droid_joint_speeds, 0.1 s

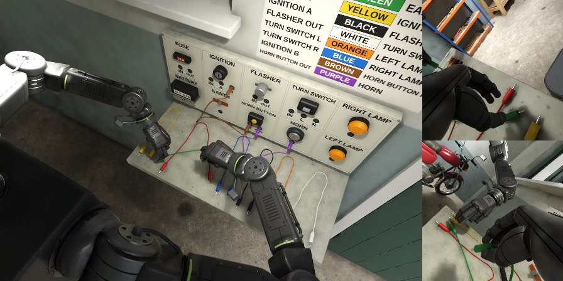R joints 32 65 -53 110 129 -40 -85, 426 -149 136, 17 48 -86, 6 87 49, 4, tips 12 29 105, 20 46 105, 5 45 105, -9 36 47, -18 35 43. L joints 72 34 -102 98 105 -47 -61, 406 30 56, 0 0 -100, 36 93 0, 21, tips 12 -22 104, 20 -56 105, 5 -56 105, -8 -34 56, -18 -33 50. Torso joints 764. Base. Camera 82 -361 868, 47 27 -84, 49 -87 -1

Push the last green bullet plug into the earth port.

[0.00, 0.00, 0.00, 0.00, 0.00, 0.00, 0.00, 1.00, 0.000, 0.000, 0.000, 0.000, 0.000, 0.000, 0.000, 0.000, 0.000, 0.000, 0.000, 0.000, 0.000, 0.000, 0.000, -0.09, -0.05, 0.04, -0.19, 0.14, -0.14, -0.35, 0.73, 0.000, 0.000, 0.000, 0.000, 0.000, 0.000, 0.000, 0.000, 0.000, 0.000, 0.000, 0.000, 0.000, 0.000, 0.000, 0.000, 0.000, 0.000, 0.00]
